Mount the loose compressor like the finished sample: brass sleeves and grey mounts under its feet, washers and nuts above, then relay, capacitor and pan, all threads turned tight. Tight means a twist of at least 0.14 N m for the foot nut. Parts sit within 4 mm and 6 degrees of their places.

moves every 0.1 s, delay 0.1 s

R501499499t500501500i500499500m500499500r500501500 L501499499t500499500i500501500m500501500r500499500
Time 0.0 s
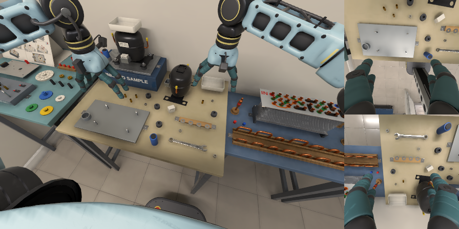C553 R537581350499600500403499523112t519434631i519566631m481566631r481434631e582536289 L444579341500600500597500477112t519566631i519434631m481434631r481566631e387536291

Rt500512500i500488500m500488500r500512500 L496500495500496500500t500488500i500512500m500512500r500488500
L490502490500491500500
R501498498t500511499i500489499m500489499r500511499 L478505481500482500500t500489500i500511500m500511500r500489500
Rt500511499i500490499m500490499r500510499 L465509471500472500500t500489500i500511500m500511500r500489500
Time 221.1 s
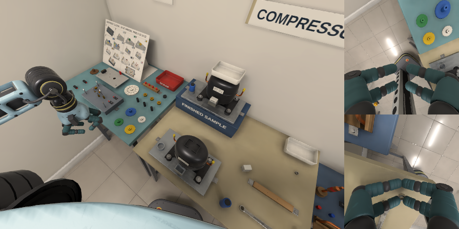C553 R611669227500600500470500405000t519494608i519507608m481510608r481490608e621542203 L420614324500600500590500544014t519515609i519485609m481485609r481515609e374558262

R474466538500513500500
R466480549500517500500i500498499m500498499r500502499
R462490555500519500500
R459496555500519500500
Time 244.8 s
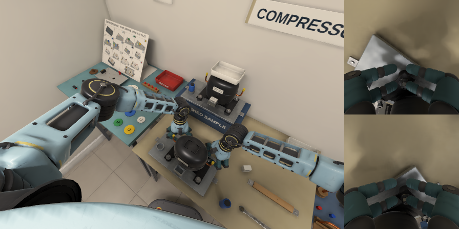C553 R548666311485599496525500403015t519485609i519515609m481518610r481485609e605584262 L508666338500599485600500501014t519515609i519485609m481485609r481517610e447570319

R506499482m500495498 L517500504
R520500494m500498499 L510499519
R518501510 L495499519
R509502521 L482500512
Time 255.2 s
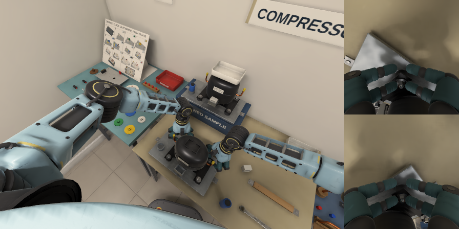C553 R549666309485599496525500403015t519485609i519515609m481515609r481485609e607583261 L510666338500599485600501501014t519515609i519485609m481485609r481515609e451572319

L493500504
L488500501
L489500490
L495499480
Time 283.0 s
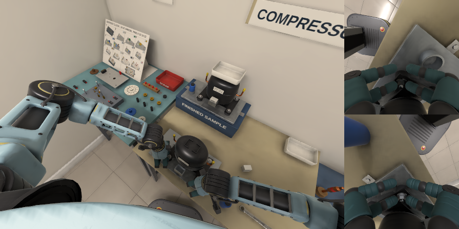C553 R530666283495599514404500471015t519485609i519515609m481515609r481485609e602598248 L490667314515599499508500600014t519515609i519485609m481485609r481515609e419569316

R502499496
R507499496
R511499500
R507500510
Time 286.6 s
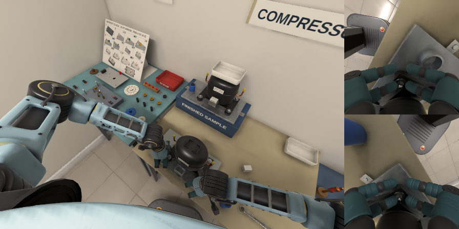C553 R529666282495599514404500471015t519485609i519515609m481515609r481485609e601599248 L490666314515599499508500600014t519515609i519485609m481485609r481515609e419569316

R505500521e500495511
R489500518
R479500510
R483501491
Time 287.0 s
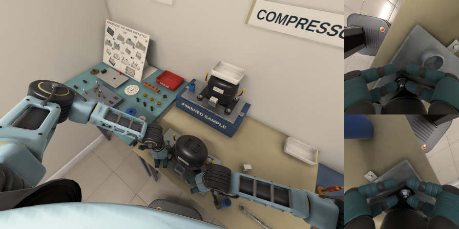C553 R531666287495599515404500471015t519485609i519515609m481516609r481485609e603597250 L490666314515599499508500600014t519515609i519485609m481485609r481515609e419569317

R493499478
R504499481
R509501491
R508501500r500504498
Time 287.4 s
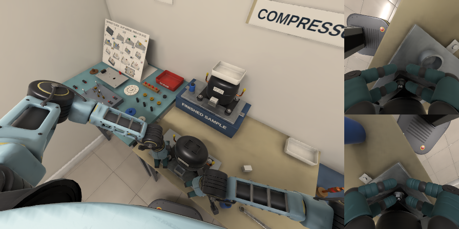C553 R528666282495599514404500471015t519485609i519515609m481515609r481482610e601599248 L490666313515599499508500600014t519515609i519485609m481485609r481515609e418569316

Rr500502499
hold
Rr500499500
hold
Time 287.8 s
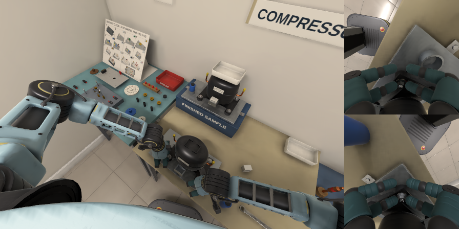C553 R530666283495599514404500471015t519485609i519515609m481515609r481486609e602598248 L490666314515599499508500600014t519515609i519485609m481485609r481515609e419569316

hold
hold
R502500503508483503500 L503500497500491492500
R503500507514465507500 L506499496500483485500
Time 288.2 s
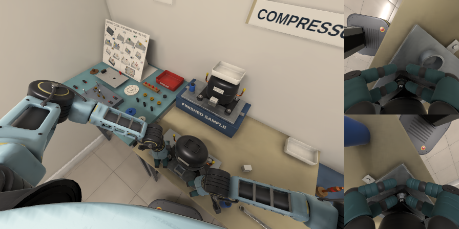C553 R530666283495599514404500471015t519485609i519515609m481515609r481485609e602598248 L490666314515599499508500600014t519515609i519485609m481485609r481515609e419569316

R504499507513452508500e526472498 L506499495500483485500
R504498506509449506500e522471506
R504499504504462503500
R503499503502478501500
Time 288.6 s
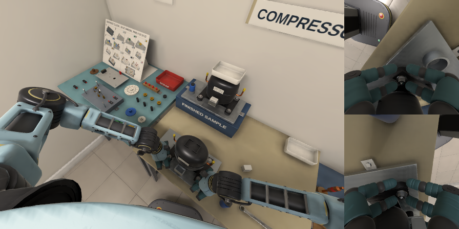C553 R531666286479596520429500429015t519485609i519515609m481515609r481484609e609591248 L492666313528596502492500600014t519515609i519485609m481485609r481515609e413571313

hold
hold
R500500498500499500500
hold
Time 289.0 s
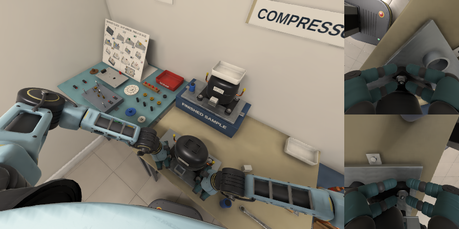C553 R531666286476595518439500421015t519485609i519515609m481515609r481484609e611588248 L492666313529596502491500600014t519515609i519485609m481485609r481515609e412572312

R500500499
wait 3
L500500499
hold
hold
Rm500493503r500507503
Rm500492501
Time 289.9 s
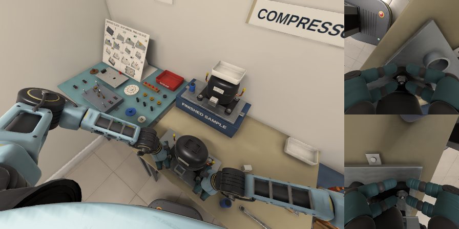C553 R531666286476595518439500421015t519485609i519515609m481515609r481484609e611588249 L492666313529596502491500600014t519515609i519485609m481485609r481515609e412572312

Rm500489493r500511493
Rm500488490r500512490
Rm500488490r500512490
Rm500488490r500512490
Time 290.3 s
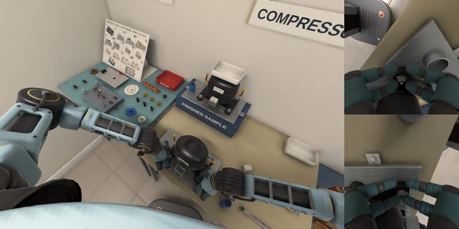C553 R531666286476595518439500421015t519485609i519515609m481509609r481490610e611588249 L492666313529596502491500600014t519515609i519485609m481485609r481515609e412572313

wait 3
Lm500507503r500493503
Lr500493502
Lm500511494r500488493
Lm500512490r500488490
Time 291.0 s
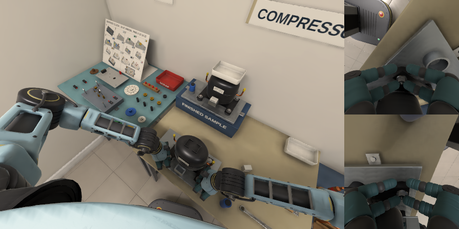C553 R531666286476595518439500421015t519485609i519515609m481509609r481490609e611588249 L492666313529596502491500600014t519515609i519485609m481489611r481511611e412572313

Lm500510492r500490492
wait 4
R500505499500502500500 L500505499500502500500
R499509499500505500500 L500509500500505500500
R498511498500514500500 L500511501500512500500e509498505
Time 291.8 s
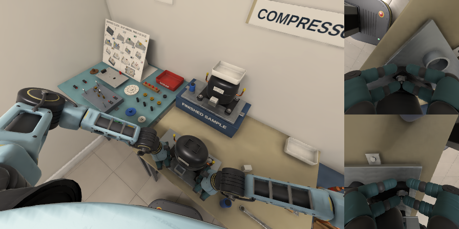C553 R531666286476595518439500421015t519485609i519515609m481509609r481490609e611588249 L492666313529596502491500600014t519515609i519485609m481490610r481509610e412572313

R498512498499522500500 L500513502500519500500e512494508
R497512497499529500500 L500512503500524501500
R497511497499533500500 L500511504500526501500
R497510497498534499500e486519497 L500510504500527502500
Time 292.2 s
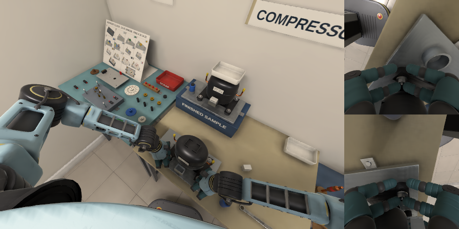C552 R531667287480595524425500434015t519485609i519515609m481510606r481490607e609591248 L493667315531595498508500600014t519515609i519485609m481491607r481510607e415570316

R496510497498535499500e486507519 L500510504500528502500
R497510498498535499500e486496538 L500510504500528502500
R497510498498534500500e484494541 L500510504500528502500
R498509500497530500500e485502526 L501510504500528502500
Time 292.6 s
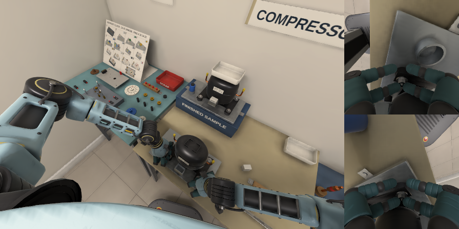C552 R530667286489595530406500466015t519485609i519515609m481509606r481490606e606594251 L493667316529595489537499593014t519515609i519485609m481490606r481510606e418567318

R499509500497521500500e488506511 L501509504500526502500
Re492507502 L501509503500519502500
R501509501497506500500
L500509501501505501500
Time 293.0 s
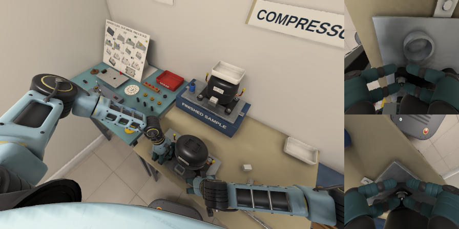C552 R529667286497595531400500490015t519485609i519515609m481510606r481490606e603594257 L493667316524595482561500579014t519515609i519485609m481490606r481510606e422566320

hold
hold
hold
R501509502497507499500m500491495r500510495e494511492 L498510502500501502500m500508497r500492497
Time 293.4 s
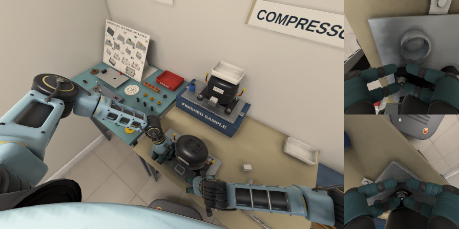C552 R529667286497595530400499492015t519485609i519515609m481510606r481489606e603594257 L494667316524595481564499577014t519515609i519485609m481490606r481510606e423566320

R502509502497508499500m500497499r500503499e494512491 L497511503m500503499r500497499
Rm500501500r500499500 Lm500499500r500501500
Rm500500501 L497511503500501502500
hold
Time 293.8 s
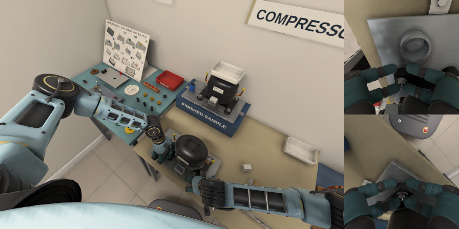C552 R529668287499596529400500498015t519485609i519515609m481511604r481490604e601596256 L493668317523595481565500576014t519515609i519485609m481489604r481511604e423566320

R502507501498501500500m500499502r500499502
Rm500499503r500499503 Lr500500503
Lm500501503
Rm500499504r500499504 L499505501500496501500m500501504r500500504
Rm500498504 L498498498500478501500e487502495
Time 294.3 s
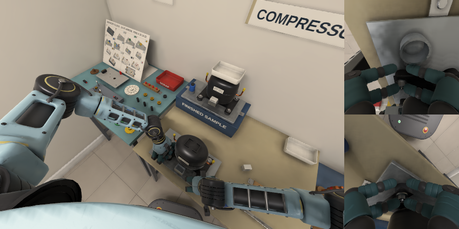C552 R529668286500596529400500498015t519485609i519515609m481511603r481490603e601597255 L493668317522596480565500576014t519515609i519485609m481489603r481511603e423566320

Rm500498505r500499505 L497491496501457501500m500501505r500500505e475503490
R502507501 L497492493501441501500e469510485
Rm500498505r500499505 L499495491501433500500e472518482
Rm500498505r500499505 L501499491501430499500r500499501e478527480
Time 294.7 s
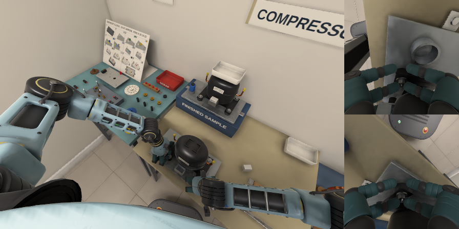C553 R529667286500596529400500498015t519485609i519515609m481511604r481489604e602597254 L492667315526596490536501593014t519515609i519485609m481489608r481512608e418567317

Rr500499505 L503501492501433499500m500501500r500499500e486531481
Rm500499505r500499505 L503504495501451499500m500500499r500499499e493525486
Rr500499505 L503506498501471499500m500500499
Rm500499505 Lm500500498r500499498
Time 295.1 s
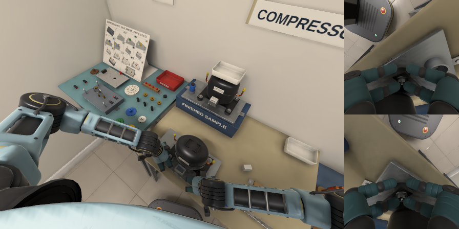C552 R529667286500596529400500499015t519485609i519515609m481510605r481489605e602597255 L493666313526596510467500594014t519515609i519485609m481490608r481511608e412576312

Lm500500499
hold
Rr500499505
L500503501m500500501
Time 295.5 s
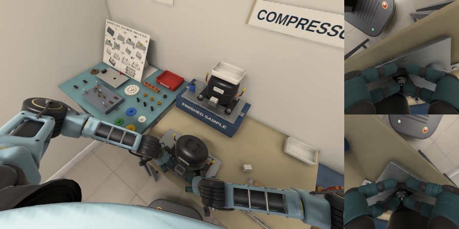C552 R529667286500596529400500499015t519485609i519515609m481510606r481489606e602597255 L493667313526596513456499590014t519515609i519485609m481489605r481511606e412578311

hold
Lm500507503r500493503
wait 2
Lm500507499r500494500
hold
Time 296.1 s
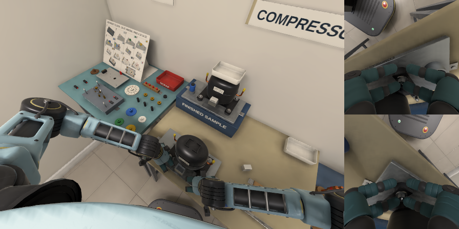C552 R529667286500596529400500499015t519485609i519515609m481510606r481489606e602597255 L493666313527595514456499590014t519515609i519485609m481490608r481510609e412577311

Lr500493498
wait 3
Rr500498504
hold
hold
Rm500500504 L501511502499502501500
Rr500499504 L501514502499505502500
L501516503499513502500
L500517504499520502500
